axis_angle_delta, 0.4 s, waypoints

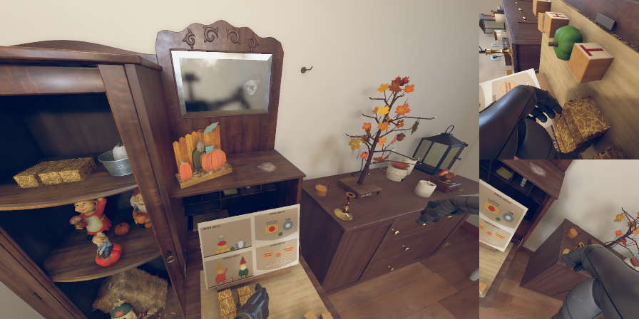R 312 -398 487, 0 0 -100, 99 14 0, 96, tips 15 -12 123, 21 106 124, 4 106 125, -13 107 122, -28 104 102. L 368 -9 58, 63 33 -70, -39 92 9, 60, tips 15 -9 125, 21 -84 126, 4 -84 126, -12 -84 122, -27 -86 109. Base. Camera 81 4 768, 89 6 -44, 7 -100 0

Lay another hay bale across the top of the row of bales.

right position: 0.0 0.0 0.0; rotation: -0.21 0.98 0.07 0.1
left position: 0.4 -1.5 0.0; rotation: -0.91 0.15 -0.39 0.1; gripper: 6.0; thumb: -0.1 -0.1 0.0; ring: 0.0 0.0 0.0
base: 0.0 0.0 0.0
